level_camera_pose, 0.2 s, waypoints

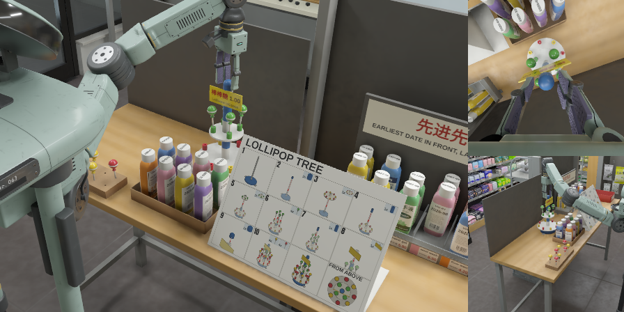R 12 636 1344, 0 100 -1, -58 0 82, 44. Base. Camera 946, 2 55 83, 100 -4 0
R503659586500600499442500582044 B500500500

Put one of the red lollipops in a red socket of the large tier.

R500656585499600500439500579031
